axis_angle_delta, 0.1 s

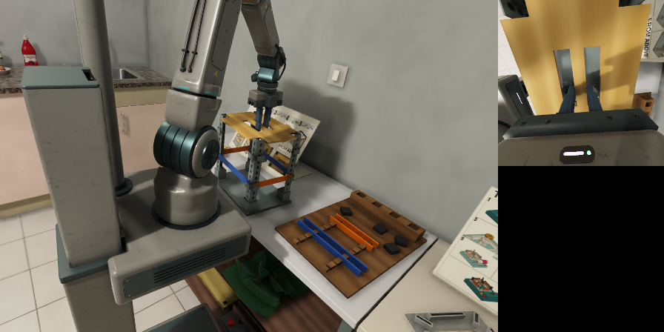R 420 214 283, 1 0 -100, 100 -1 1, 21. Base. Camera -148 -513 604, 52 71 -47, 83 -54 11

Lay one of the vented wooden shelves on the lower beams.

position: 0.0 0.0 -0.7; rotation: 0.97 -0.22 -0.06 0.1; gripper: 0.0
base: 0.0 0.0 0.0
